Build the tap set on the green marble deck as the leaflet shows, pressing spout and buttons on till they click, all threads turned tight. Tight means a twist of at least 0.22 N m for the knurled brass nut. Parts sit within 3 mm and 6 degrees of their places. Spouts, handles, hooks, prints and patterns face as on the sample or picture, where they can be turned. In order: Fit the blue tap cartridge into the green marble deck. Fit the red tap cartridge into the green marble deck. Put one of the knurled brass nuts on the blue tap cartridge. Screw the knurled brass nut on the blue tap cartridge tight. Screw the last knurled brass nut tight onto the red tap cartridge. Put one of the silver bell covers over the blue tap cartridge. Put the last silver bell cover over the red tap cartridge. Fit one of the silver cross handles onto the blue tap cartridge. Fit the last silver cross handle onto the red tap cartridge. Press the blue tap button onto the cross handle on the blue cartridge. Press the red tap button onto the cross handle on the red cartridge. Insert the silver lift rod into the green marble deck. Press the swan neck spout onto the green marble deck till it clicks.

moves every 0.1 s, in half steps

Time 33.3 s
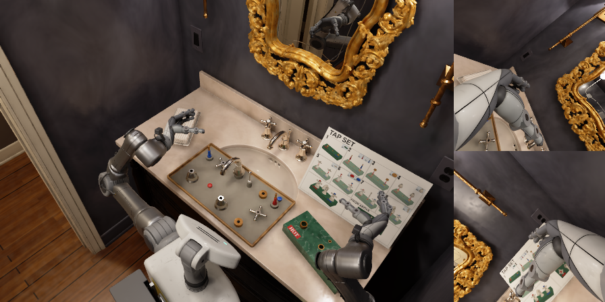C548 R604736412487513598599502513103t509490633i525612635m507613635r489613631e608812342 L471741507593505535536488407104t509510633i525388635m506387635r489387631e383802481

R499498496 L499498496
R499496496 L499496496
R499492498e500494500 L499490498e500492500
R499484498e498488499 L499482498e500486500
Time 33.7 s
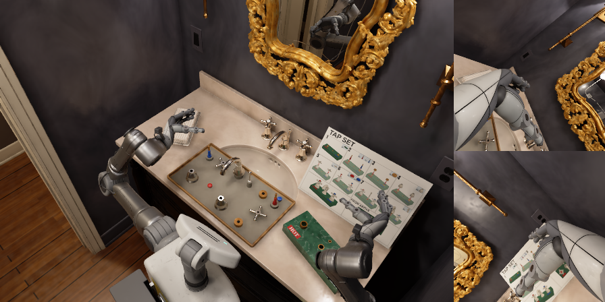C548 R604734413487513598599503513103t509490633i525612635m507613635r489613631e609811342 L471739507593505535536487407104t509510633i525388635m506387635r489387631e383802481

R499476496e498480499 L499476496e500478500
R499470496e498474499 L499470496e500470500
R499464496e500466500 L499462496e500464500
R501456496e499458502 L501454498e499456502
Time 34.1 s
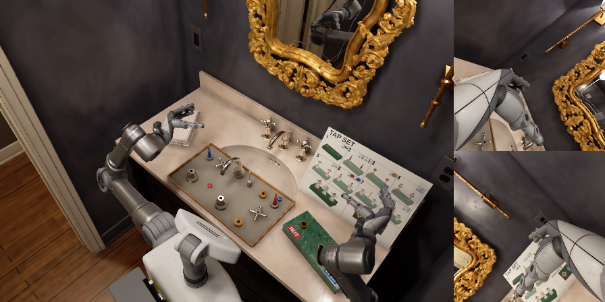C548 R604727412487513598599503513103t509490633i525612635m507613635r489613631e608805342 L471732507593505535536487407104t509510633i525388635m506387635r489387631e383795481

R501450496e501452502 L501448498e501450502
R499446498e501450502 L499446496e501448502
R499450498e501452502 L499450496e499452502
R499456496e499460502 L499454496e500456500
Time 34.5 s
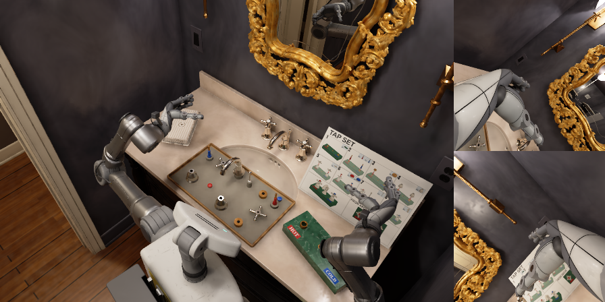C548 R604717413487514598599503513103t509490633i525612635m507613635r489613631e609794342 L471722507593505535536488407104t509510633i525388635m506387635r489387631e383784482

R499458496e498462499 L499458496e500460500
R499454496e500458500 L499454496e500456500
R499456496e500460500 L499456496e500458500
R499458496e500462500 L499456496e500458500
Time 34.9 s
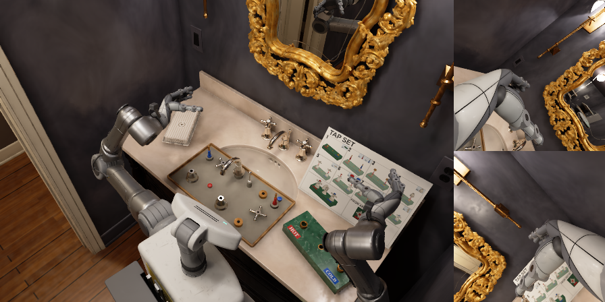C548 R604708412487514598599503513103t509490633i525612635m507613635r489613631e609785342 L471712507593505535536487407104t509510633i525388635m506387635r489387631e383775482

R499460496e498462499 L499458498e500460500
R499456496e500460500 L499456498e500458500
R499456496e500460500 L499458496e500460500
R499458496e498462499 L501458496e500460500
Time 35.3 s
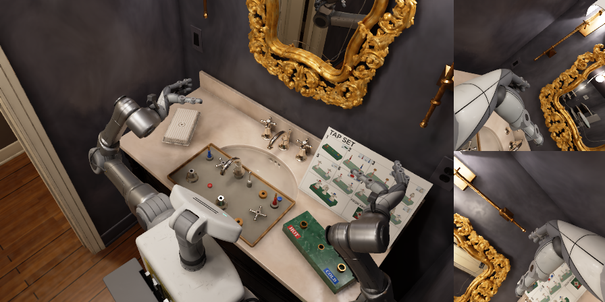C548 R604698412487514598599503513103t509490633i525612635m507613635r489613631e609776342 L470703507593505535536487407104t509510633i525388635m506387635r489387631e383766482

R501458496e498460499 L501456496e502458501
R501454498e500458500 L499452496e502454501
R499456498e500458500 L499454496e500456500
R497454495e499458502 L499454496e500456500
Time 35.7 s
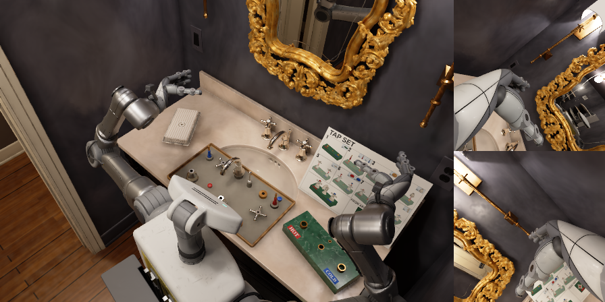C548 R604690413487513598599503513103t509490633i525612635m507613635r489613631e609766342 L471695507593505535536488407104t509510633i525388635m506387635r489387631e383757482

R499458496e498462499 L499456496e500460500
R499456496e498460499 L499454496e500456500
R499454496e500458500 L499454496e500456500
R499452496e500456500 L499452496e500456500
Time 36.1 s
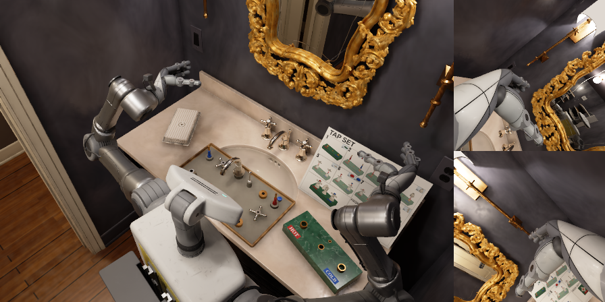C548 R604680412487513598599503513103t509490633i525612635m507613635r489613631e609757342 L471684507593505535536487407104t509510633i525388635m506387635r489387631e383747482

R499452496e500454500 L499450496e500452500
R499454496e500458500 L499452496e500454500
R499456496e500460500 L499456496e500458500
R499456496e499460502 L499456496e500458500
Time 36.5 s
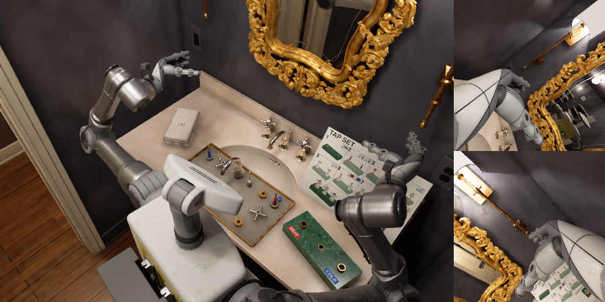C548 R604670412487514598599503513103t509490633i525612635m507613635r489613631e609747342 L471675507593505535536488407104t509510633i525388635m506387635r489387631e383738482

R499458496e500462500 L499458496e500460500
R499458496e500462500 L499458496e500460500
R499460496e498464499 L499458496e500460500
R499456496e498460499 L499456496e500458500
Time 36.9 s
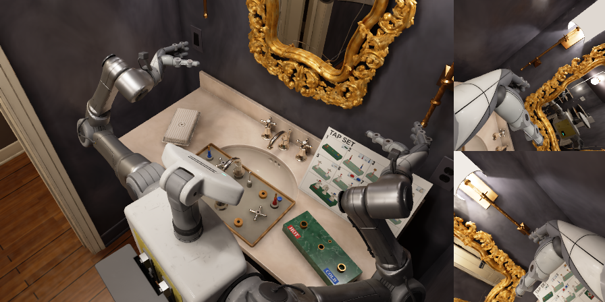C548 R604661413487513598599503513103t509490633i525612635m507613635r489613631e609738342 L471666507593505535536487407104t509510633i525388635m506387635r489387631e383729482

R499454496e500458500 L499454496e500456500
R499458496e500462500 L499456496e500458500
R499464496e498468499 L499462496e501464498
R499470496e497474497 L499470496e499472496
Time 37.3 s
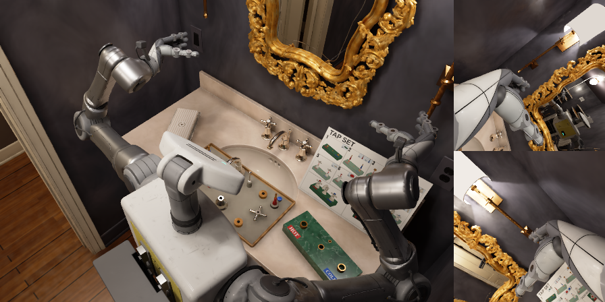C548 R604653413487513598599503513103t509490633i525612635m507613635r489613631e609730342 L471658507593505535536488407104t509510633i525388635m506387635r489387631e383720482

R499478496e497482497 L499478496e499480498
R499486496 L499486496
hold
hold
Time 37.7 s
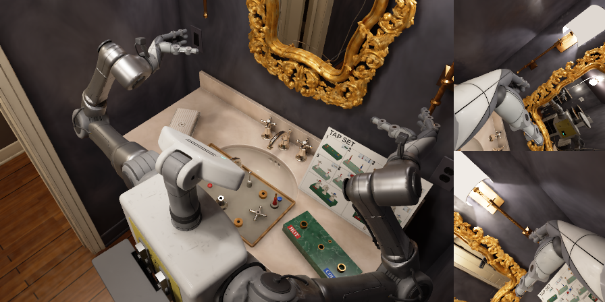C548 R604651413487514598599503513103t509490633i525612635m507613635r489613631e608727342 L471656507593505535536488407104t509510633i525388635m506387635r489387631e382718481

hold
hold
hold
B498502500
L499496496 B492508500
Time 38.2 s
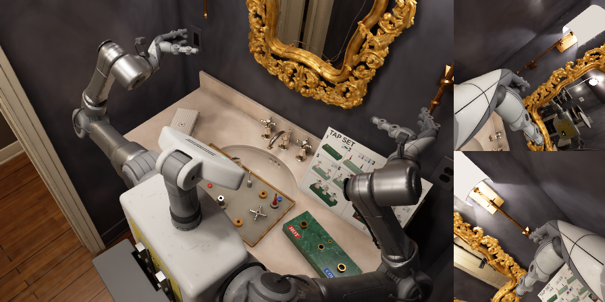C548 R604651412487513598599503513103t509490633i525612635m507613635r489613631e608727342 L471656507593505535536488407104t509510633i525388635m506387635r489387631e382717481

B483517500
B474526500
B467533500
B461538500
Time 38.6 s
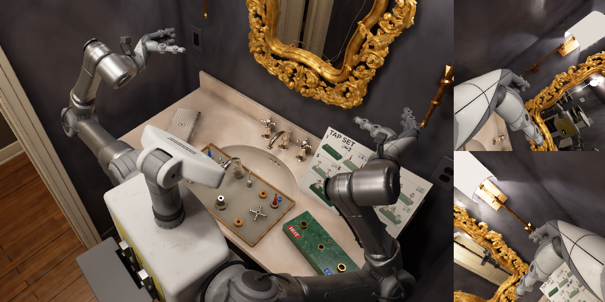C548 R590651414487513598599503513103t509490633i525612635m507613635r489613631e594726344 L457655508593505535536488407104t509510633i525388635m506387635r489387631e368718483

B456543500
B455545500
B455545500
B457543500
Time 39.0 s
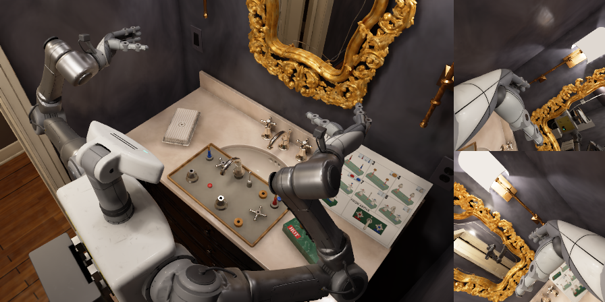C548 R562650418487513598599502513103t509490633i525612635m507613635r489613631e567727347 L429655512593505535536487407104t509510633i525388635m506387635r489387631e341717486

B460539500
B465534500
B472527500
B481519500
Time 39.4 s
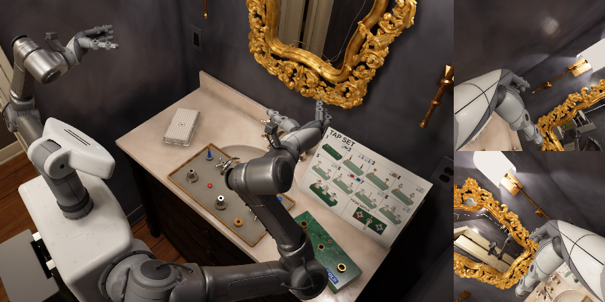C548 R542650420487514598599502513103t509490633i525612635m507613635r489613631e546727349 L409656514594505535535487407104t509510633i525388635m506387635r489387631e320717489

B490510500
B497503497
B500500488
B500500476
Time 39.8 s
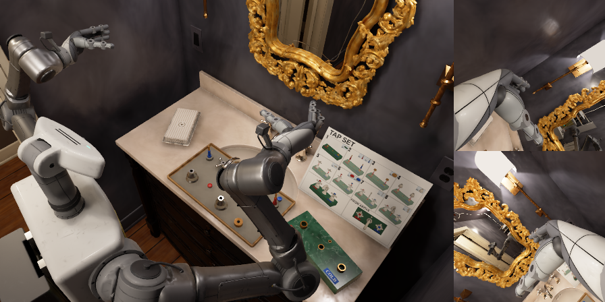C548 R539651418489514598599503511103t509490633i525612635m507613635r489613631e542727347 L407656515594505534534488407104t509510633i525388635m506387635r489387631e318716491

B500500463
B500500452
B500500442
B500500434
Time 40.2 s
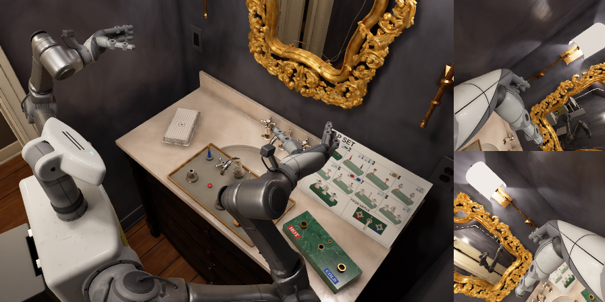C548 R544650399502514599600502498103t509490633i525612635m507613635r489613631e539727328 L427655512598505521521487403104t509510633i525388635m506387635r489387631e337717500

B500500428
B500500424
B500500423
B500500424
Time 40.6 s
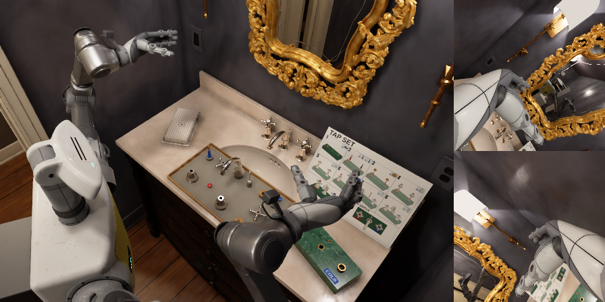C548 R551651366524514596597503475103t509490633i525612635m507613635r489613631e529727298 L462655502600505498499488401104t509510633i525388635m506387635r489387631e370717511

B500500427
B500500432
B500500440
B500500449
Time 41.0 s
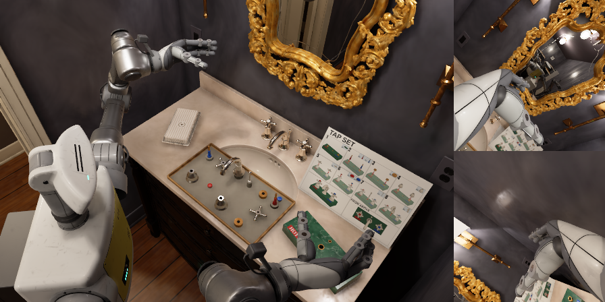C548 R549650338541513590591502458103t509490633i525612635m507613635r489613631e514726273 L486655489598505480481488403104t509510633i525388635m506387635r489387631e401717514

B500500460
B500500472
B500500485
hold
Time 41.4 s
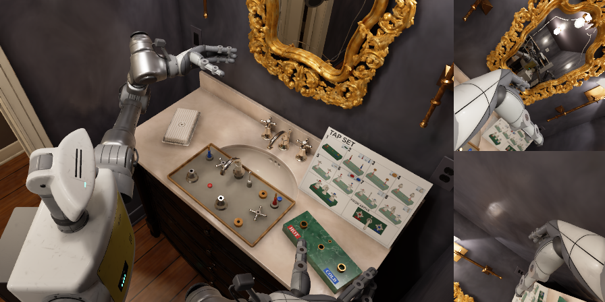C548 R546651322551513585586503448103t509490633i525612635m507613635r489613631e505727263 L500655478595505470470488405104t509510633i525388635m506387635r489387631e415717513

hold
hold
hold
hold
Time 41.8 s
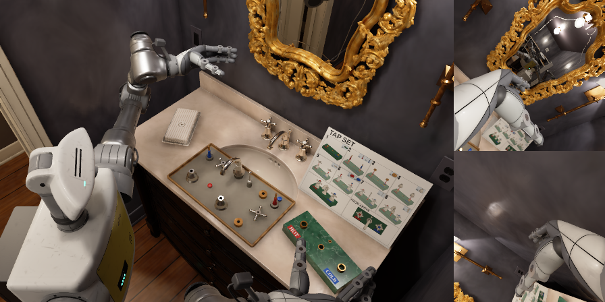C548 R545650322551514585586502448103t509490633i525612635m507613635r489613631e505727263 L500656479595505469470487405104t509510633i525388635m506387635r489387631e415717513

hold
hold
hold
hold
Li499500500m500507500r500502500
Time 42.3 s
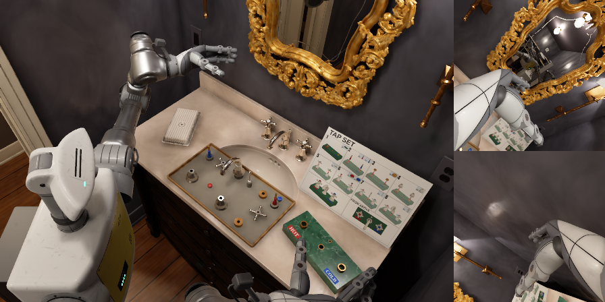C548 R546651322551514585586503448103t509490633i525612635m507613635r489613631e505727263 L500655478595505469470488405104t509510633i525388635m506388635r489387631e415717513

Li496500500m499528494r499521500
Li493500500m499554474r499555485
Li493500500m500556451r500564458
Lm501535457r501546444
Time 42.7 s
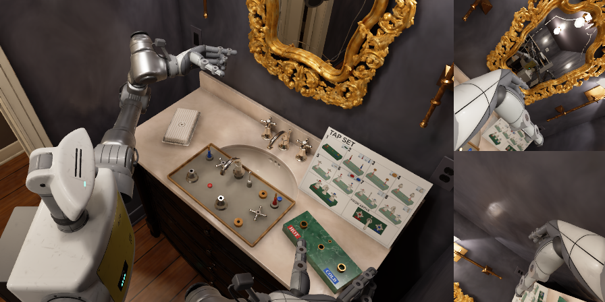C548 R546651322551513585586503448103t509490633i525612635m507613635r489613631e505727263 L500655478595505469470487405076t509510633i518388635m506448599r488450604e415717513

Lm501512475r502517456
Lm501503492
Lm500501494r501500493
hold
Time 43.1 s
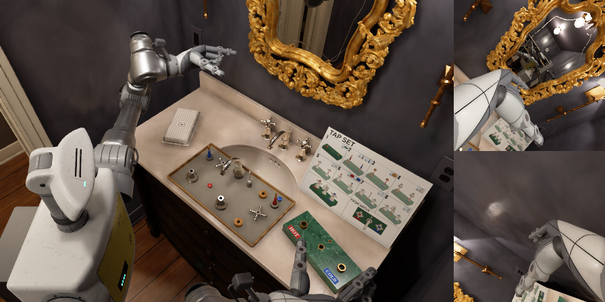C548 R546651322551513585586503448103t509490633i525612635m507613635r489613631e505727263 L500655478595505469470487405074t509510633i517388634m507453582r490457572e415717513

L500500494498502499500
L504506489490506499500e496504499
L508514481477512499500e494512498
L511524472465520498500e490518493
